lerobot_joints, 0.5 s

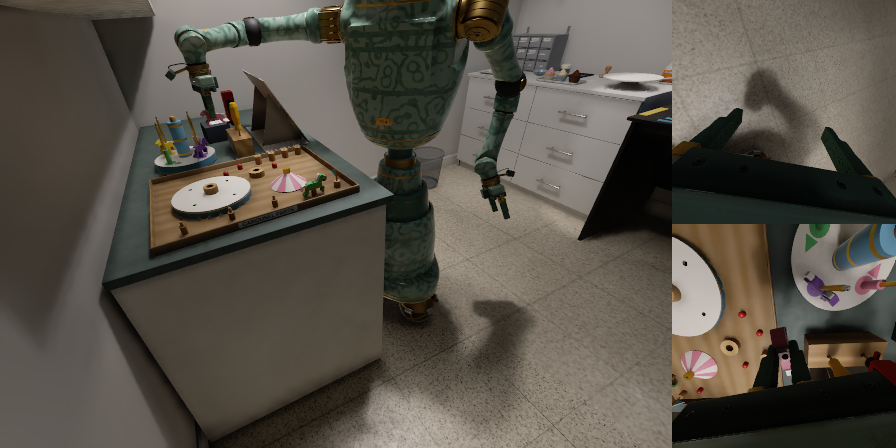R joints 95 76 -91 88 -123 106 -1, 454 -500 991, -1 1 -100, -34 -94 -1, 16. L joints -47 15 -13 67 -53 -38 31, -123 392 543, 8 46 -89, 84 45 31, 110. Torso joints 338. Base. Camera 1104 468 1233, -67 -49 -55, -56 83 -6
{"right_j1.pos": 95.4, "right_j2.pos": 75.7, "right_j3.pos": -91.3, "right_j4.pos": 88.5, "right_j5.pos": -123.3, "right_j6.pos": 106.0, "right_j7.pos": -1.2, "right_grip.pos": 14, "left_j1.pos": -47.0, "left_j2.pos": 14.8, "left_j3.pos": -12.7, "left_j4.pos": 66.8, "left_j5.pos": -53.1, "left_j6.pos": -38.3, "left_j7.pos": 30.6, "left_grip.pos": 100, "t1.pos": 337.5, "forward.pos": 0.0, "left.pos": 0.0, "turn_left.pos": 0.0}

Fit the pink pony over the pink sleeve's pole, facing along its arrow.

{"right_j1.pos": 96.1, "right_j2.pos": 78.4, "right_j3.pos": -88.2, "right_j4.pos": 71.3, "right_j5.pos": -126.3, "right_j6.pos": 111.1, "right_j7.pos": 15.8, "right_grip.pos": 9, "left_j1.pos": -47.0, "left_j2.pos": 14.8, "left_j3.pos": -12.7, "left_j4.pos": 66.8, "left_j5.pos": -53.0, "left_j6.pos": -38.3, "left_j7.pos": 30.6, "left_grip.pos": 100, "t1.pos": 337.5, "forward.pos": 0.0, "left.pos": 0.0, "turn_left.pos": 0.0}
